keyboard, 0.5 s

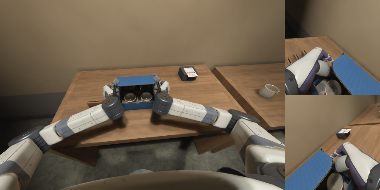R 73 435 455, -47 50 72, 83 -1 55, 0, tips 11 38 123, 19 56 127, 6 45 63, -10 43 56, -22 42 51. L -145 436 433, 33 51 79, 92 0 -39, 0, tips 10 -40 123, 17 -58 126, 7 -45 63, -10 -43 56, -22 -42 51. Base. Camera 1377, 0 76 65, 100 0 0

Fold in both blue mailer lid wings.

R> a1 f1 thumb 1 1 0 L> a1 thumb 0 7 3 index -1 -11 4
